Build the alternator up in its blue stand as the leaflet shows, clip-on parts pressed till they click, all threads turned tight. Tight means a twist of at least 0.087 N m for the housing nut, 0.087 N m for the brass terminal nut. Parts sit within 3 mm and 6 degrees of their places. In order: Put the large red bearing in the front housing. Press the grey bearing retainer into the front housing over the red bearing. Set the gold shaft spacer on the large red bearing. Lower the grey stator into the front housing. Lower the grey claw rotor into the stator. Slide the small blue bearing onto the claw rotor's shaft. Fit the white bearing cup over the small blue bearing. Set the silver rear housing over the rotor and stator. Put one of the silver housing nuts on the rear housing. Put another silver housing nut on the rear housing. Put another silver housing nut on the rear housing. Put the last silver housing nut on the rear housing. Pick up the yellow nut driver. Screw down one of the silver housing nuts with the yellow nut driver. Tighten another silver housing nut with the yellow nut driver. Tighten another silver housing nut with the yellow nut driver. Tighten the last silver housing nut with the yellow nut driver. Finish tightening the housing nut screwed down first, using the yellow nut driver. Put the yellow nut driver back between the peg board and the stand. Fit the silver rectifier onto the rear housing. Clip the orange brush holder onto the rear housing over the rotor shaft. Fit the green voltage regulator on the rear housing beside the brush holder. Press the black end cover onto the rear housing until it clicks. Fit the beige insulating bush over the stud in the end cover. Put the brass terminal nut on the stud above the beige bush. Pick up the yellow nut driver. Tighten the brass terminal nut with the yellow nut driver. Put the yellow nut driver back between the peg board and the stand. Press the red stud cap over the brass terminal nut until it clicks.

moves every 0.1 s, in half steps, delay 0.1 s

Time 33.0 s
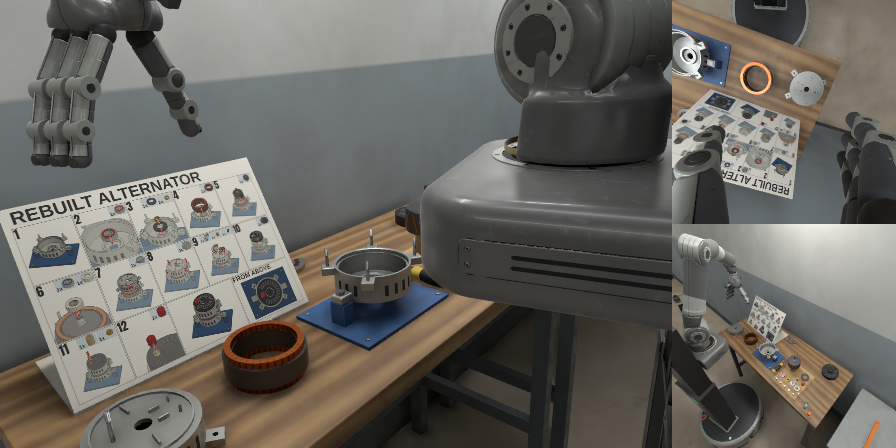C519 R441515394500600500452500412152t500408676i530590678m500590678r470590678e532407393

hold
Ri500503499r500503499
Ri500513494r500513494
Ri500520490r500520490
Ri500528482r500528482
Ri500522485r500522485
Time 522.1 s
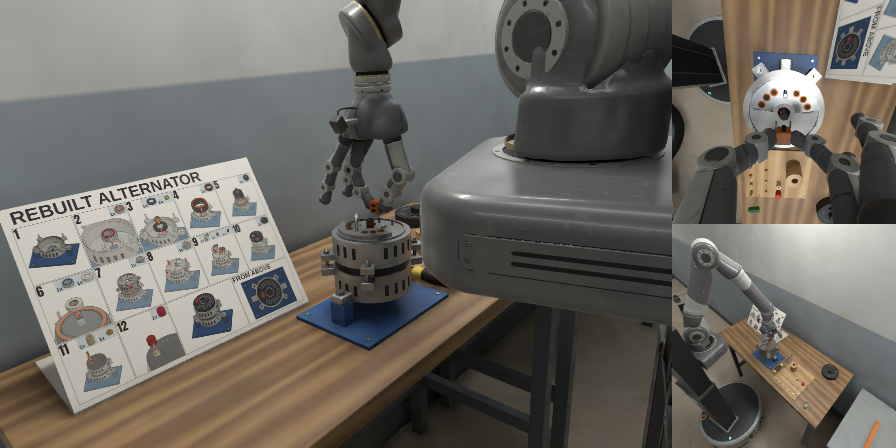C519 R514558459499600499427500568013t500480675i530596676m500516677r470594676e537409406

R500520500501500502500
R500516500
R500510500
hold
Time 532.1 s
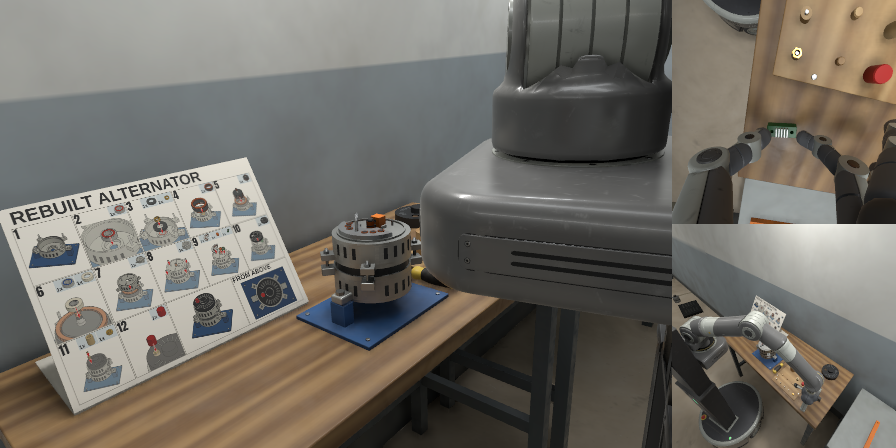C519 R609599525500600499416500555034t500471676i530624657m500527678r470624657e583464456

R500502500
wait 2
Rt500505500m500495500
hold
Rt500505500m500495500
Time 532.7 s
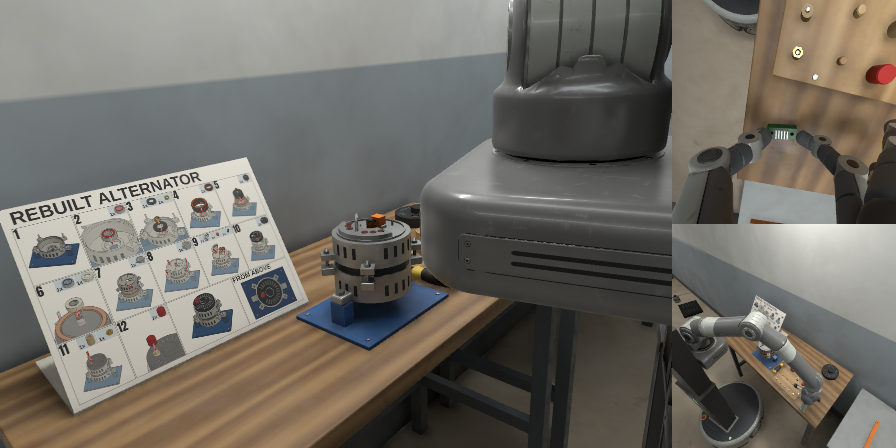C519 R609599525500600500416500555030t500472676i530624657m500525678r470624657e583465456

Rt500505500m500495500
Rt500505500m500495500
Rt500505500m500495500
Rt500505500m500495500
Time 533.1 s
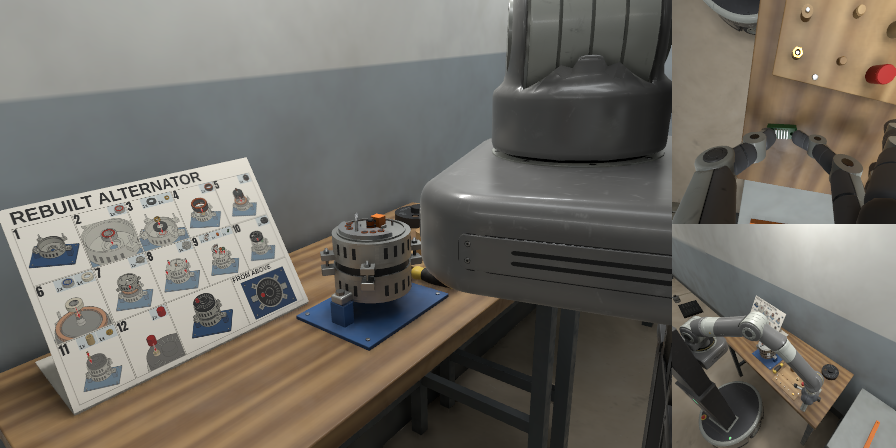C519 R609599525500600500416500555020t500477676i530624657m500520679r470624657e583465456

Rt500503499i500499501m500494498r500499501
Rt500507497i500493506m500489495r500493506
Rt500510495m500484493
Rt500510496i500492506r500492506
Ri500492506r500492506
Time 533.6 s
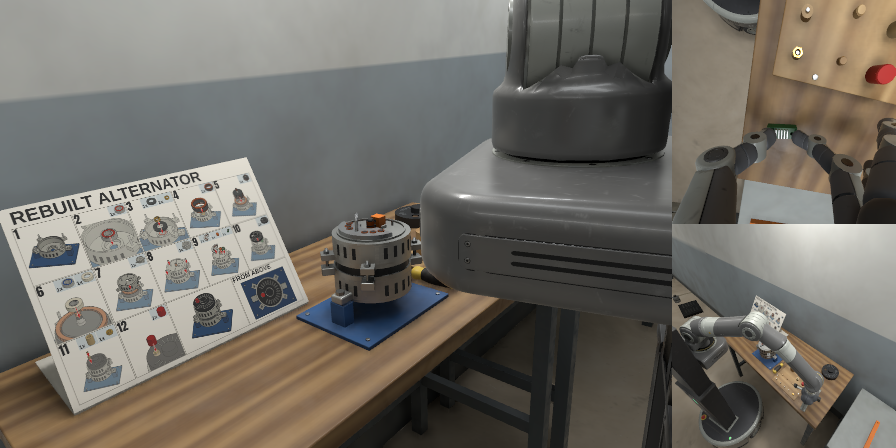C519 R609599525500600500416500555020t500477676i530618663m500520678r470618663e583465456

Ri500492506r500492506
Ri500492505r500492505
Ri500492505r500492505
R500498500i500492505r500492505
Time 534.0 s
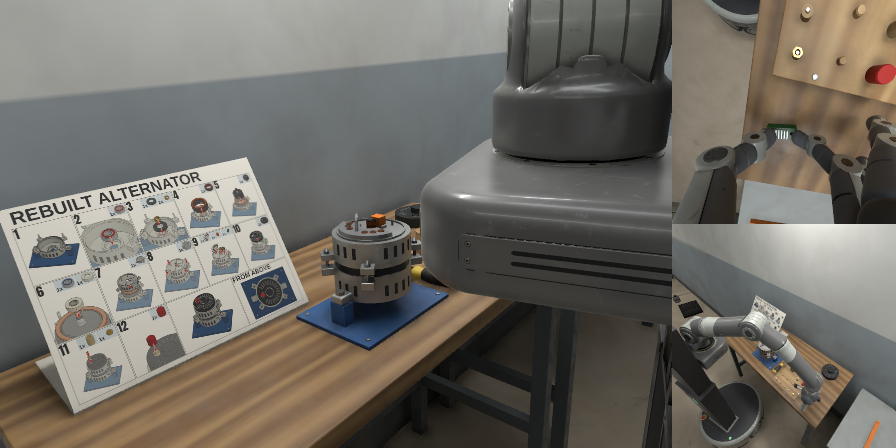C519 R609599525500600500416500555020t500477676i530609669m500520678r470609669e583465456

R500496500i500492505r500492505
R497488499i500492505r500492505
R495476497
R487466492500502500500
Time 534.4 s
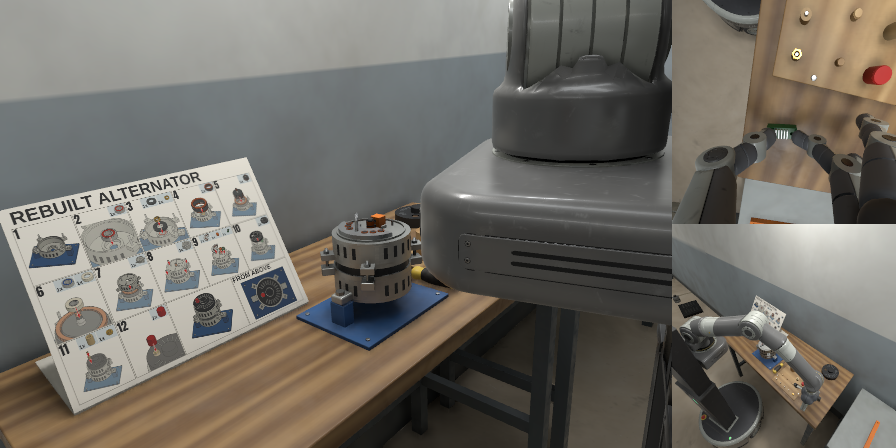C519 R609596525500600500416500555020t500477676i530599675m500520678r470599675e583462455

R475460483
R460456473500502500500
R441458462500504500500
R431462455
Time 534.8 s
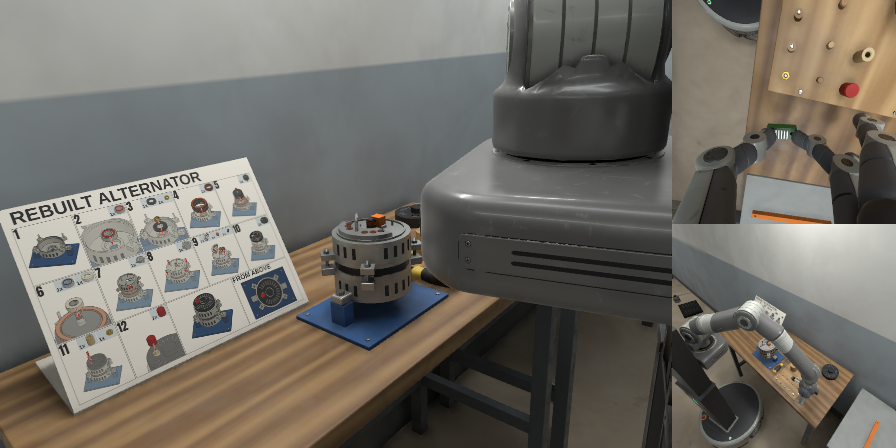C519 R602588520500600500417500556020t500477676i530598676m500520678r470598676e580454452

R425464451498504501500
R422466448498504501500
R419468446498504501500
R419468446498504501500
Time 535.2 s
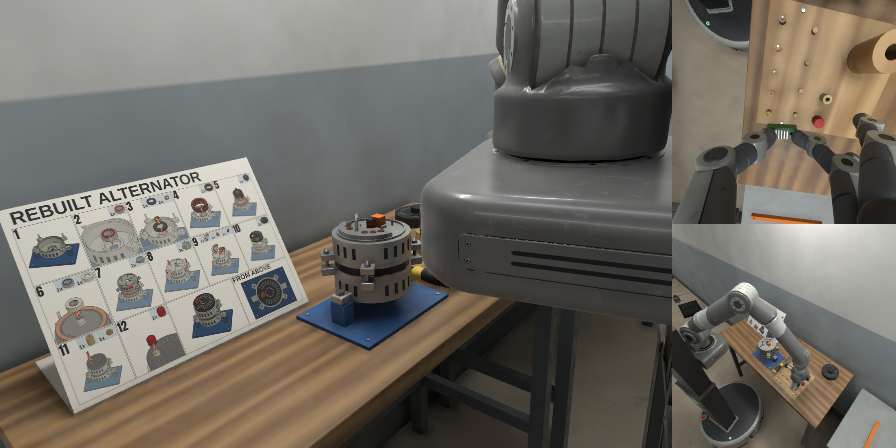C519 R585581509500600500419500559020t500477676i530598676m500520678r470598676e570440446

R420466448498504501500
R422466448498504501500
R420468448498504501500
R420468448498504501500
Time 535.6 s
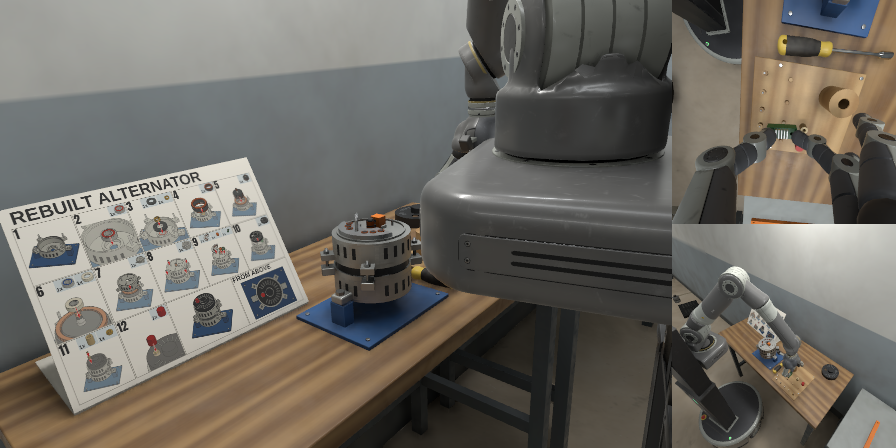C519 R565572496500600500421500562020t500477676i530598676m500520678r470598676e557426434

R422468448498504501500
R422466448498504501500
R420466448498504501500
R420468448498504501500
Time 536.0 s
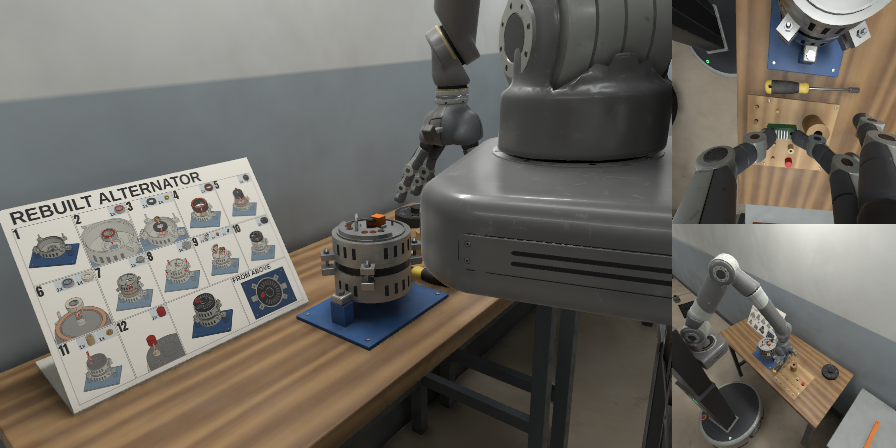C519 R549566485500600500423500564020t500477676i530598676m500520678r470598676e550419426

R420468448498504501500
R422468448498504501500
R422468448498504501500
R428472452500504500500
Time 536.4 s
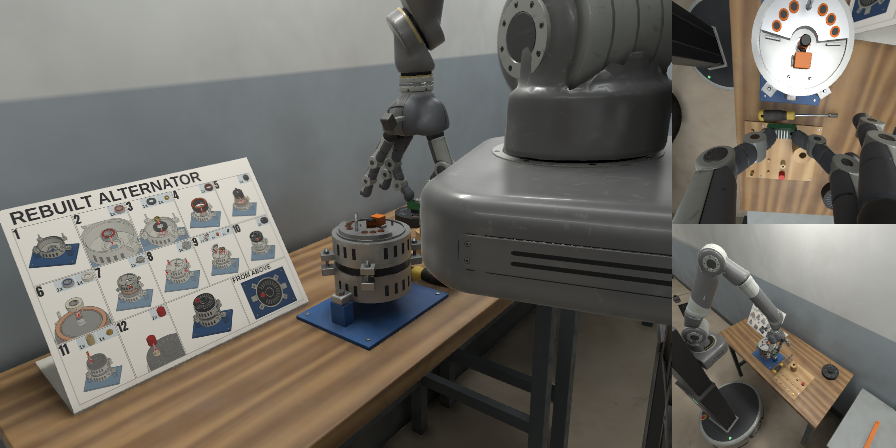C519 R532558473500600500425500567020t500477676i530598676m500520678r470598676e543412414

R436478458500504500500
R449486466
R465494478
R481500487
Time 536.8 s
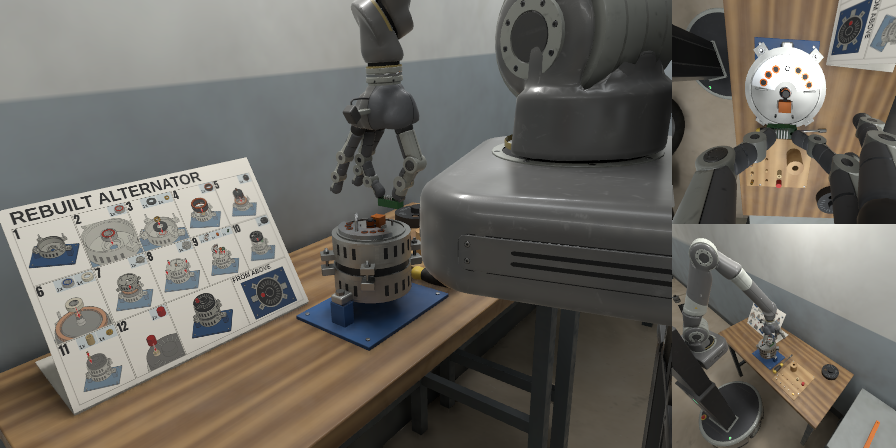C519 R519554464500600501427500568020t500477676i530598676m500520678r470598676e539409405

R492504496
R497504499
hold
hold
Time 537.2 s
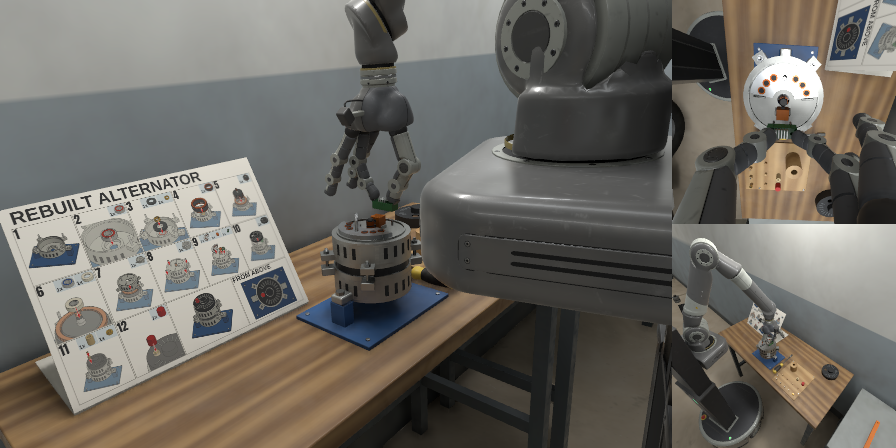C519 R517555463500600500427500568020t500477676i530598676m500520678r470598676e538409405

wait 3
R500504500500502500500
R500508500
R500514500
R500518500
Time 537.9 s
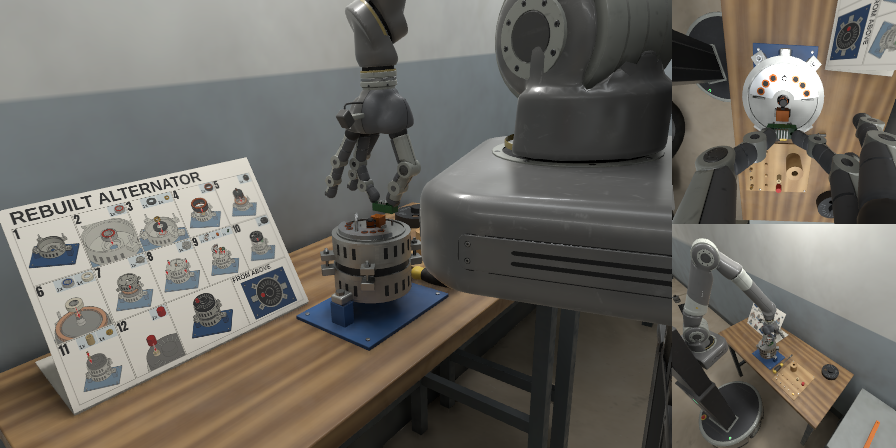C519 R517556463500600500427500569020t500477676i530598676m500520678r470598676e538409406

R500516500
R500514500
R500510500
R500504500
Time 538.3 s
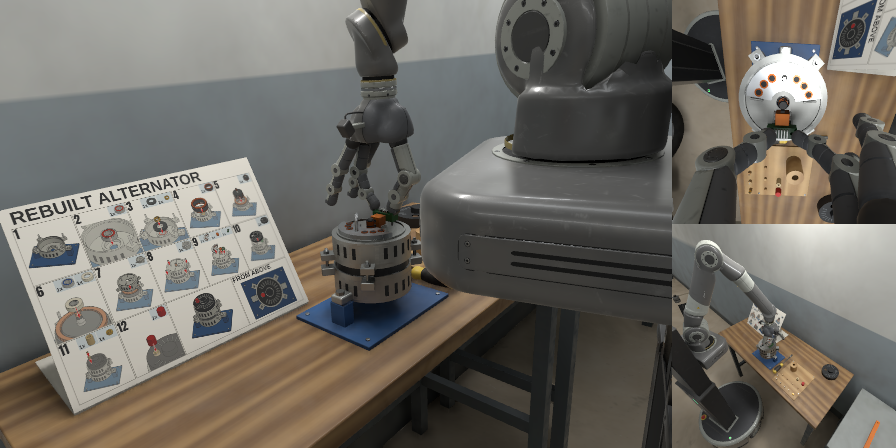C519 R517560463500600500427500569020t500477676i530598676m500520678r470598676e537411409

hold
R500500500
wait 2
R500502500
R500504500
R500506500
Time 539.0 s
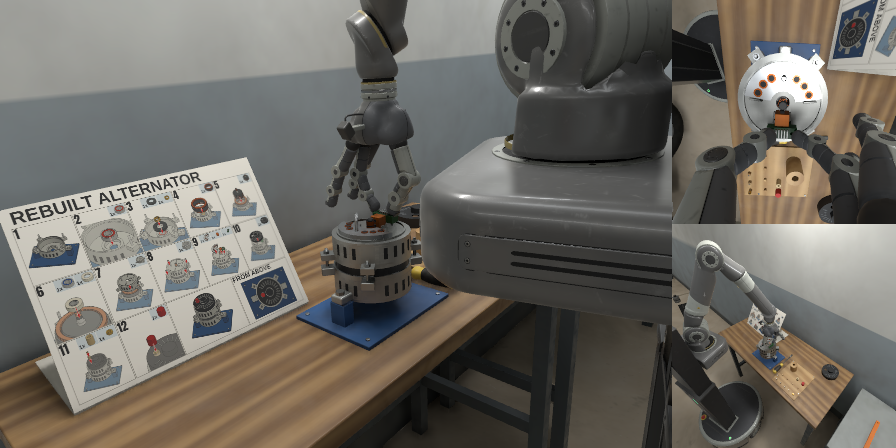C519 R517560463500600500427500569020t500477676i530598676m500520678r470598676e536411409

R500508500
R500508500
hold
R502502499
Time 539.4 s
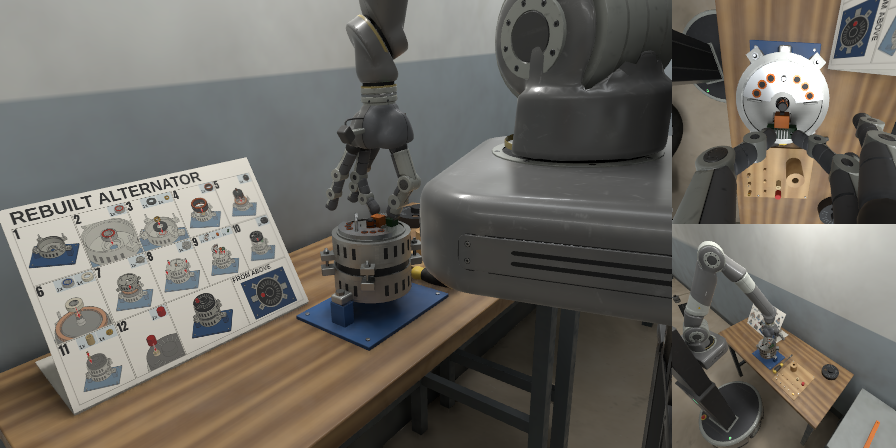C519 R517562464500600500427500569020t500477676i530598676m500520678r470598676e536412410

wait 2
Rt500509497i500503498m500486495r500503498
R500500500t500504498i500512493m500493497r500512493
Rt500499499i500520487m500500499r500520487
Rt500497500m500503500
R499496498t500497500i500514490m500504500r500514490
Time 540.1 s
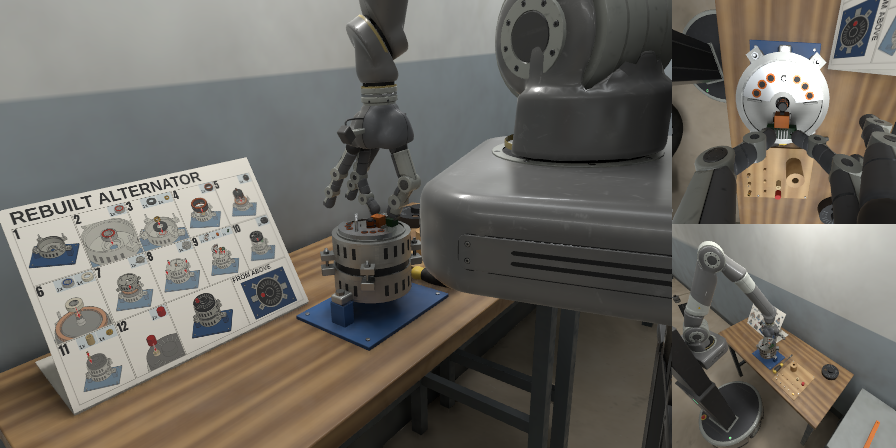C519 R517562464500600500427500569020t500477676i530612667m500520678r470612667e536412410

Ri500510492r500510492
R502494499i500507494r500507494
R500494500
R500494500
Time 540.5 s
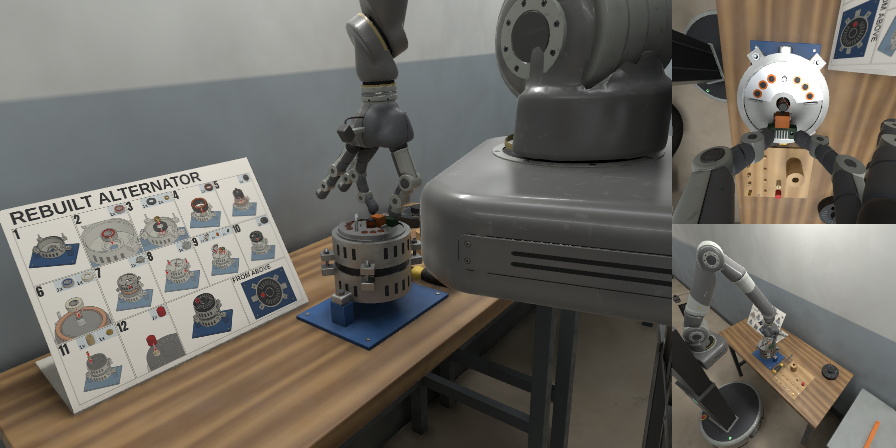C519 R517561463500600500427500569026t500474676i530624658m500524678r470624658e536411409

Ri500502498r500502498
hold
Rm500499500
hold
R500498500
R500496500
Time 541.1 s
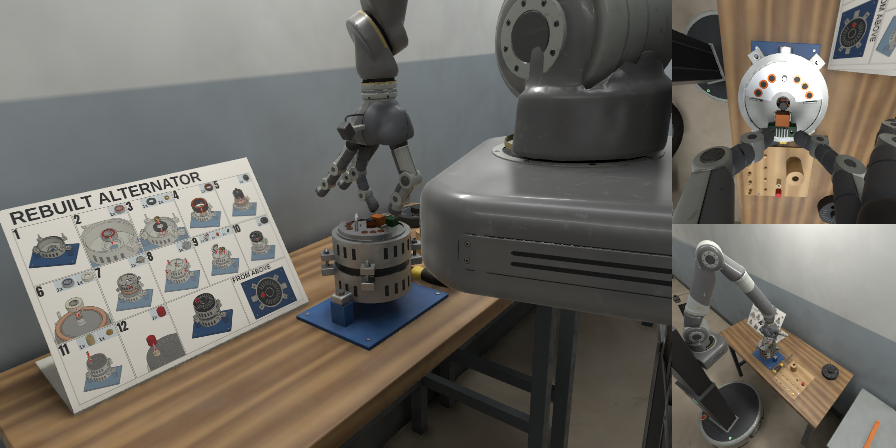C519 R517560463500600500427500569026t500474676i530623659m500523678r470623659e536411409

R500486500
R500472500
R500452500
R500438500
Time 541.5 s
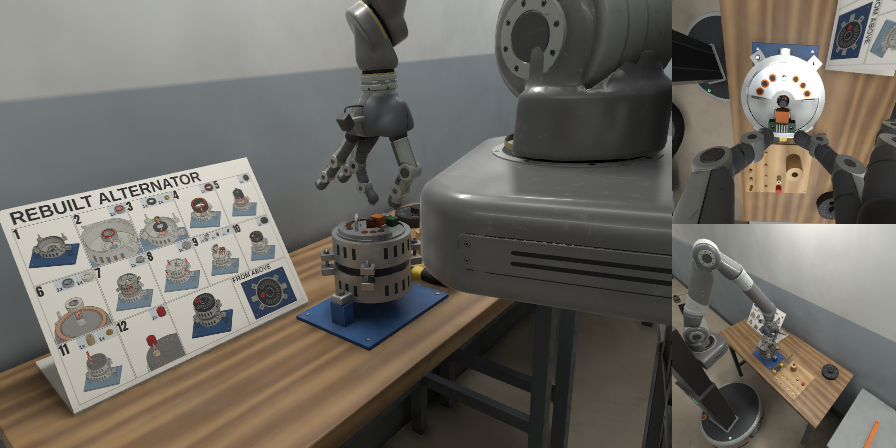C519 R517554464500600500428500569026t500474676i530623659m500523678r470623659e539408404

R500446500
R500464500
R500484500
hold
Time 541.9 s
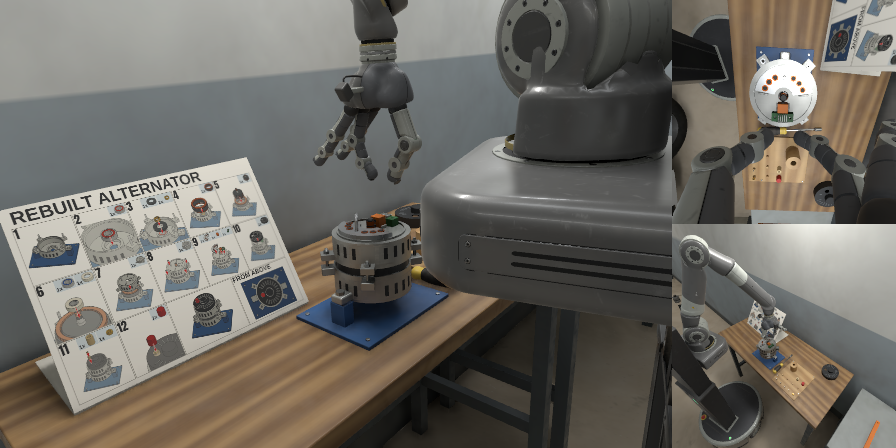C519 R517545463500600500427500569026t500474676i530623659m500523678r470623659e541406399

hold
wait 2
B500500502
B500500507
B500500514
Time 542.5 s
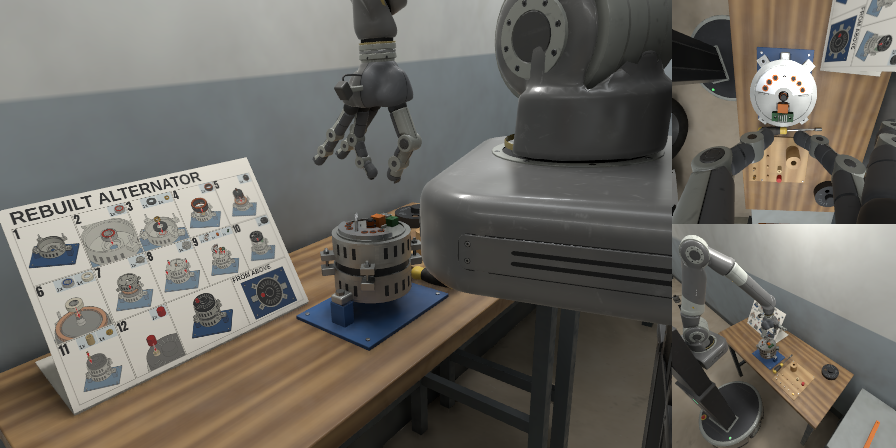C519 R517545463500600500427500569026t500474676i530623659m500523678r470623659e541406398

B500500522
B500500530
R498500501 B500500537
B500500543
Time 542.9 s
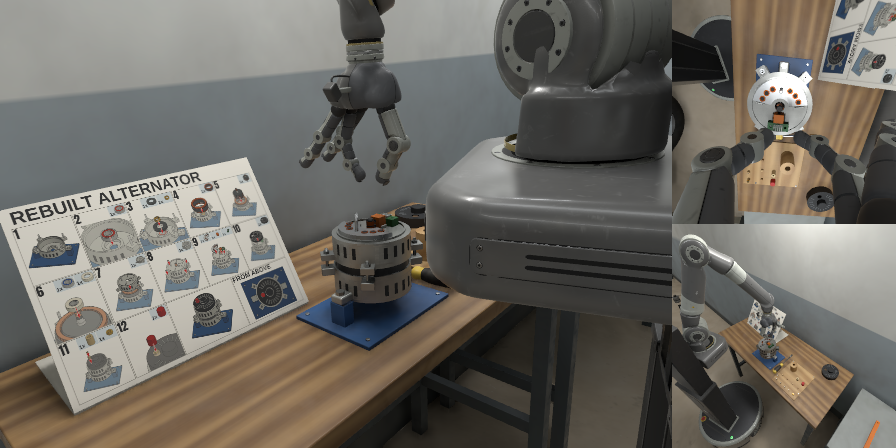C519 R509545459500600500422500563026t500474676i530623659m500523678r470623659e538406396

B500500549
R499500498 B500500555
B500500561
B500500566
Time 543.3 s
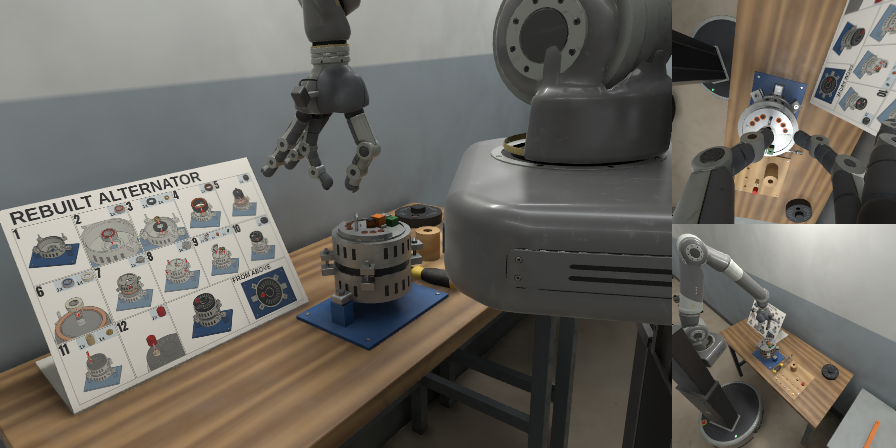C519 R496545450500600500414500552026t500474676i530623659m500523678r470623659e534406392

B500500570
B501500573
B501500575
B500500578
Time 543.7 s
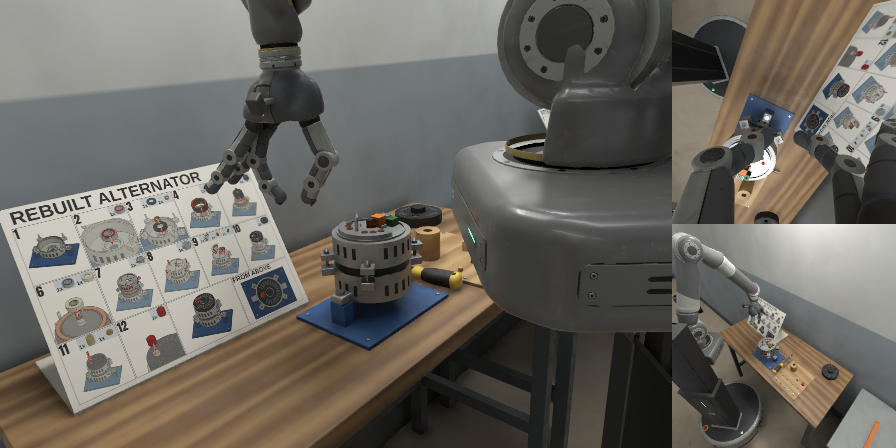C519 R479545432500600500405500532026t500474676i530623659m500523678r470623659e528406383

B500500581
B500500581
R499500498 B500500581
B500500581
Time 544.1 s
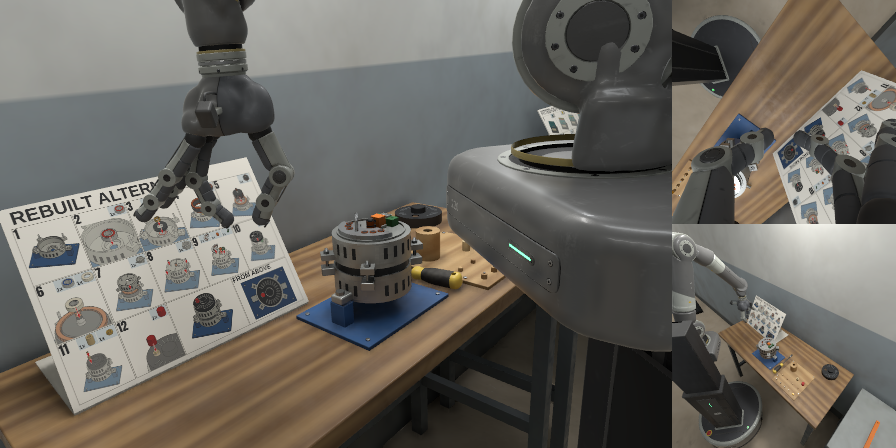C519 R464545407500600500400500508026t500474676i530623659m500523678r470623659e524406373

B501500579
B501500577
B500500575
B500500572
